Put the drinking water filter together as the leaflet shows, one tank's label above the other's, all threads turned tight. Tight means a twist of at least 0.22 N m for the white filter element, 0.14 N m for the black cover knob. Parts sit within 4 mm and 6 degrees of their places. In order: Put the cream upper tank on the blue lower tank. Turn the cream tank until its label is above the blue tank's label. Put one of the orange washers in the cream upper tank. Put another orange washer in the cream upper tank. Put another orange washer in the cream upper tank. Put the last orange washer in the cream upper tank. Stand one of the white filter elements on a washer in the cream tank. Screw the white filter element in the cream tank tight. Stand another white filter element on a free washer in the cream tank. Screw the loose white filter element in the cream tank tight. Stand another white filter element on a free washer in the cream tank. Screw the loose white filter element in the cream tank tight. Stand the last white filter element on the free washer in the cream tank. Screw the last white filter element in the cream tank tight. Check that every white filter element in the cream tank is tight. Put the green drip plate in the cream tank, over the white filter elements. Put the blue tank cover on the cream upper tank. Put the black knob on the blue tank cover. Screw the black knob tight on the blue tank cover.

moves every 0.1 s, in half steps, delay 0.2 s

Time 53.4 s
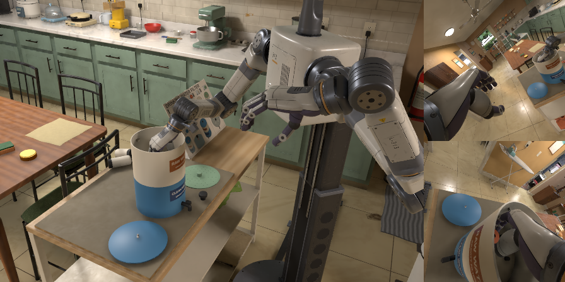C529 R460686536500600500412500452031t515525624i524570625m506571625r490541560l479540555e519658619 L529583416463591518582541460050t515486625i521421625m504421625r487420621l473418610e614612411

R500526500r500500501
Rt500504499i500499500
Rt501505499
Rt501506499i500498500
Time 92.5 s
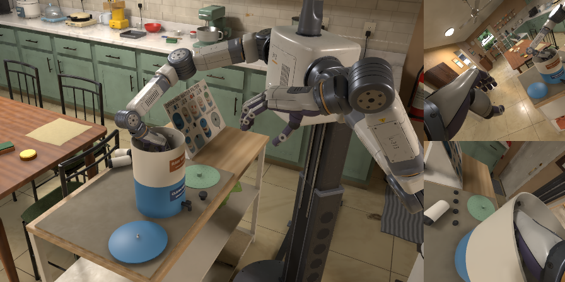C529 R451691562500600500588500547031t515523625i524567625m507570625r490541562l479539556e475609603 L529583416463591518582541460050t515486625i521421625m504421625r487420621l473418610e614612411

R501512498i500498500
R501516498t500502500i500499500
R500514500r500500501l501500501
R500508500
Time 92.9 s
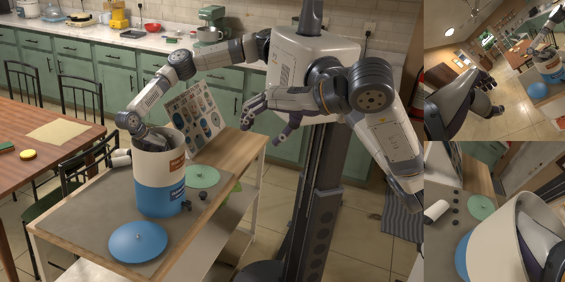C529 R451693562500600500588500547031t515523624i524567626m507570625r490540563l478539557e475609602 L529583416463591518582541460050t515486625i521421625m504421625r487420621l473418610e614612411

hold
Rr500500501
hold
Rt500501500m499500500
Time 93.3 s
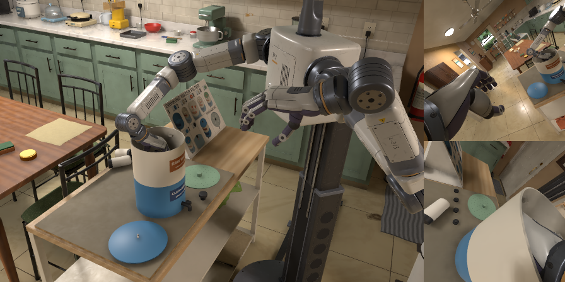C529 R451695562500600500588500547031t515523624i524568626m507570625r490540564l479539558e475611601 L529583416463591518582541460050t515486625i521421625m504421625r487420621l473418610e614612411

Ri500499500m499500500
Rt500499500i500501500m500501500r500500499
Rt500497500i500504500m501503500
Rt500495500i500506500m501506500
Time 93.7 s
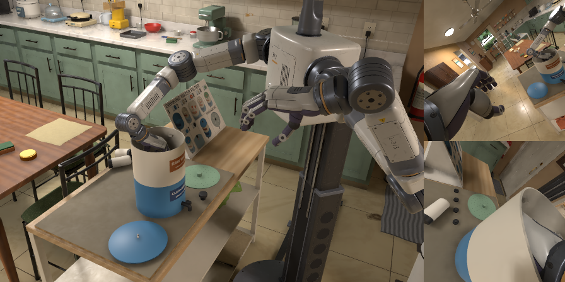C529 R451695562500600500588500547031t515522625i524568626m506570625r490540564l479539558e475611601 L529583416463591518582541460050t515486625i521421625m504421625r487420621l473418610e614612411

Ri500508500m500504500r500500501l500500501
Rt500498500i500505500r500500502
hold
R500496500i500500499l500500501
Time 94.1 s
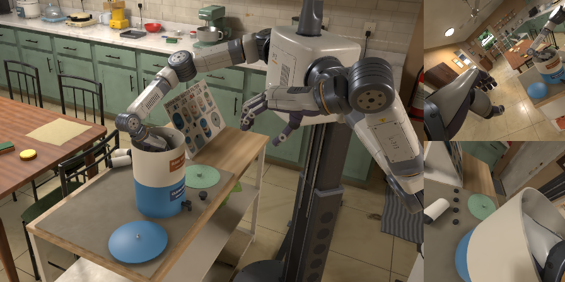C529 R451695562500600500588500547042t515518625i524575626m507576625r491540564l479539558e475611601 L529583416463591518582541460050t515486625i521421625m504421625r487420621l473418610e614612411

R501476498
R500454496e494470512
R500438496e492460516
R503430495
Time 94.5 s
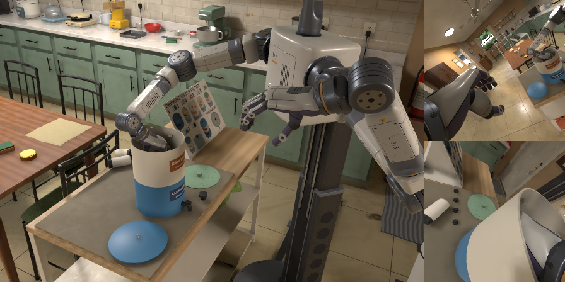C529 R451692561500600500588500547043t515518625i524576625m506576625r491540566l479539559e475608603 L529583416463591518582541460050t515486625i521421625m504421625r487420621l473418610e614612411

R502420496500500500500
R500410500
R500402500e495448522
R500404500e497448519
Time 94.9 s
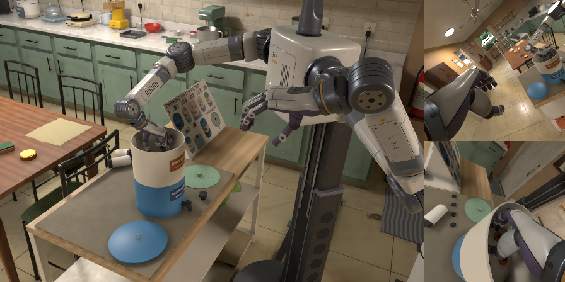C529 R451679560500600500588500547043t515518625i524576625m506576625r491540566l479539559e473602606 L529583416463591518582541460050t515486625i521421625m504421625r487420621l473418610e614612411

R500418500e499458515
R500438500e501472512
R500468500e499486502
R498490499
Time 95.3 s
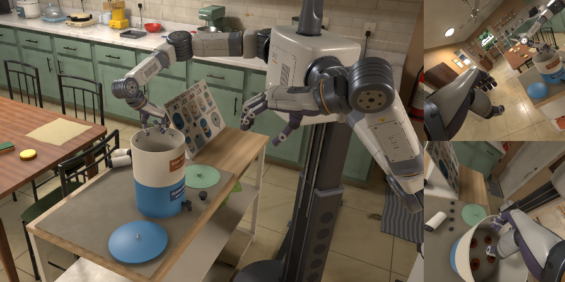C529 R451660561499600500588501547043t515518625i524576625m506576625r491540566l479539559e473592610 L529583416463591518582541460050t515486625i521421625m504421625r487420621l473418610e614612411

hold
hold
hold
hold
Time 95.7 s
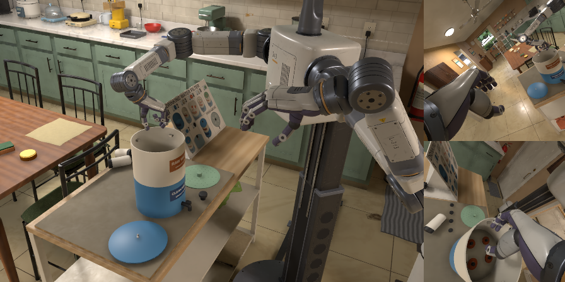C529 R451656560500600500588500547043t515518625i524576625m506576625r491540566l479539559e473590611 L529583416463591518582541460050t515486625i521421625m504421625r487420621l473418610e614612411

Rt500497500i499504501m500496498
Rt500488501i496514502m499481487
Rt500478500i494521501m499473471
Rt500475498i494522498m500475457
Rt501481498i495516497m501487468
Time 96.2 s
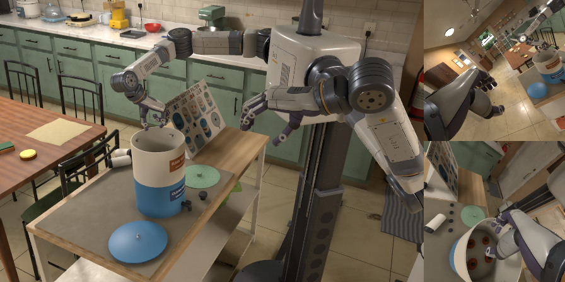C529 R451656560500600500588500547051t515506625i521590627m505556611r491540566l479539559e473590610 L529583416463591518582541460050t515486625i521421625m504421625r487420621l473418610e614612411

hold
Rm500499493
Rm500500495
Rt499506501i499494501
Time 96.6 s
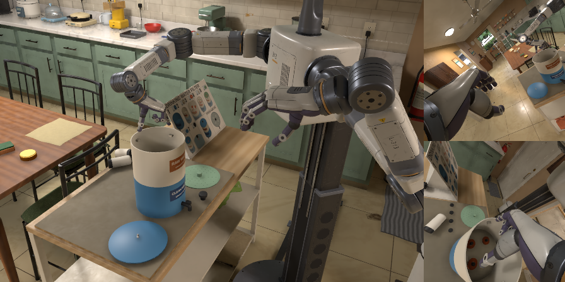C529 R451656560500600500588500547071t515488623i516605624m506543578r491540566l479539559e473590610 L529583416463591518582541460050t515486625i521421625m504421625r487420621l473418610e614612411

R503496506502512501500t499516501i499484501
R509490514504528502500t500516501i500484501
R512486524504546502500t500512500i500487500
R516482531505562503500i500494500
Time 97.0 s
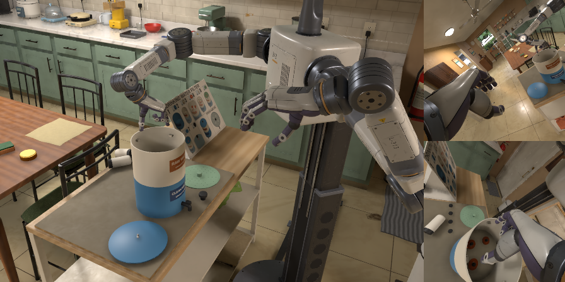C529 R452655562499600501592500539051t515501624i515591625m506544575r491540566l479539559e473590613 L529583415463591518582541460050t515486625i521421625m504421625r487420621l473418610e614612411

R516480535508572502500i500499500e518490566
R514480534507576499500t500510500i500492500m500500499l500500499e521488567
R512484533508578497500t500503500i500498500m500500499l501500500e527492570
R509484534508580497500t501509500i501490500l500500499e530494572
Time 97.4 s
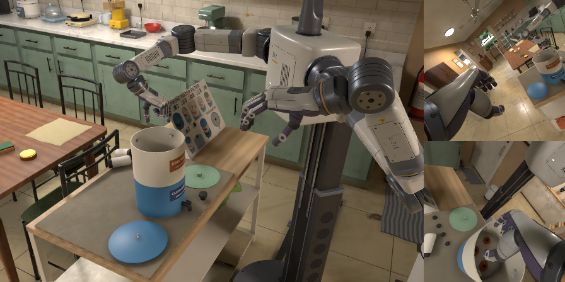C529 R454651567499600506600501500043t515507624i515586625m506544575r491540566l479539559e476589622 L529583416463591518582541460050t515486625i521421625m504421625r487420621l473418610e614612411

R506488532508578497500t500499500i500502500m500500501l500500501e534494569
R504492531507580495500t500498500e540500570
R502496530505580494500e544500571
R500500530505580494500e546498567
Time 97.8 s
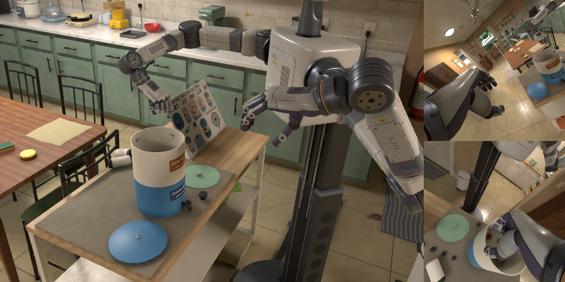C529 R456649574506599511585501447034t515513624i515580625m506544574r491540566l479539559e482588637 L529583415463591518582541460050t515486625i521421625m504421625r487420621l473418610e614612411

R499506531506582492500e553500568
R496508529505580491500e552500561
R496514529502580492500e556500561
R494518529502580492500e560498558
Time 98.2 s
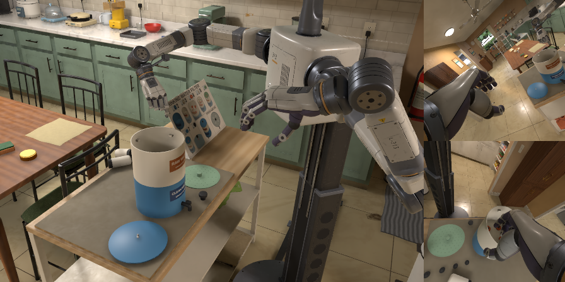C529 R457649580516598508542501409038t515510624i515583625m506544575r491540566l479539560e491588650 L529583416463591518582541460050t515486625i521421625m504421625r487420621l473418610e614612411

R493524530500580491500
R491526529497578492500
R493534530497578492500
R491536529497578492500
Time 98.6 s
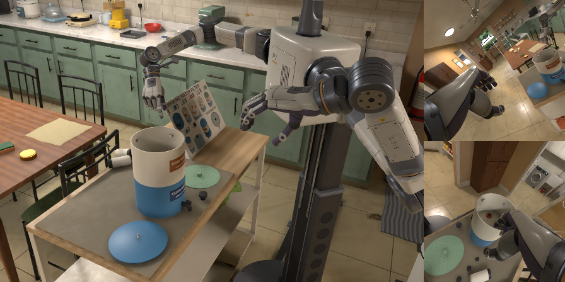C529 R456653586524597497487500401038t515510624i515583625m506544575r491540566l479539560e502588661 L529583416463591518582541460050t515486625i521421625m504421625r487420621l473418610e614612411

R491540529497576494500
R492542528494574495500
R494546529494572495500
R492548528496570495500
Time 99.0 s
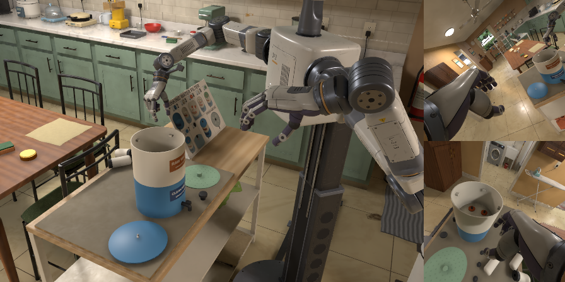C529 R454660591524595482438500422038t515510624i515583625m506544575r491540566l479539560e514589669 L529583416463591518582541460050t515486625i521421625m504421625r487420621l473418610e614612411

R494546524495562497500
R497540519495552497500
R497538519495546497500
R495536518496544498500
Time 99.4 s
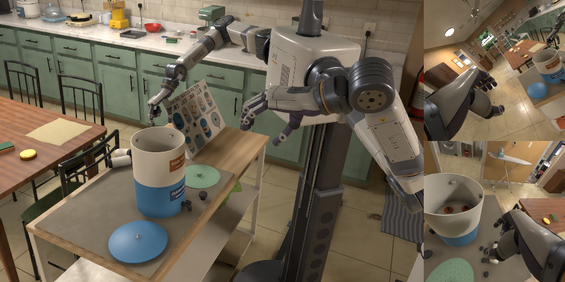C529 R453670596515594468409500458038t515510624i515583625m506544575r491540566l479539560e520589673 L529583416463591518582541460050t515486625i521421625m504421625r487420621l473418610e614612411

R496538516496544500500
R496538516496544500500
R497540519496544500500
R495548522495552502500
